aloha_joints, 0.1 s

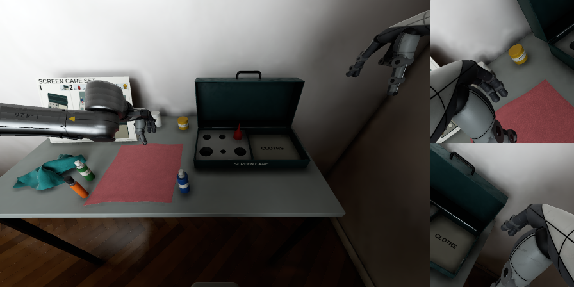R joints -1 131 20 118 111 -55 42, 538 -389 377, 0 0 -100, 100 0 0, 104, tips 9 -10 133, 26 112 135, 7 113 135, -11 43 71. L joints 89 79 -96 131 52 -60 85, 612 259 137, 0 0 -100, -100 0 0, 56, tips 13 -15 134, 26 -86 135, 7 -87 135, -11 -43 71. Torso joints 668. Base. Head 0 42. Camera 138 0 523, 74 0 -67, 0 -100 0
[1.558, 1.383, -1.668, 2.278, 0.909, -1.048, 1.486, 0.54, 0.013, -0.015, 0.134, 0.026, -0.086, 0.135, 0.007, -0.087, 0.135, -0.011, -0.043, 0.071, -0.021, 2.289, 0.354, 2.056, 1.929, -0.956, 0.732, 1.00, 0.009, -0.010, 0.133, 0.026, 0.112, 0.135, 0.007, 0.113, 0.135, -0.011, 0.043, 0.071, 0.668, 0.000, 0.000, 0.000, 0.000, 0.733]

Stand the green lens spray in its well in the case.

[1.552, 1.527, -1.707, 2.315, 0.915, -0.970, 1.398, 0.54, 0.012, -0.015, 0.134, 0.026, -0.086, 0.135, 0.007, -0.087, 0.135, -0.011, -0.043, 0.071, -0.022, 2.291, 0.355, 2.054, 1.929, -0.956, 0.732, 1.00, 0.009, -0.010, 0.133, 0.026, 0.112, 0.135, 0.007, 0.113, 0.135, -0.011, 0.043, 0.072, 0.667, 0.000, 0.000, 0.000, 0.000, 0.730]
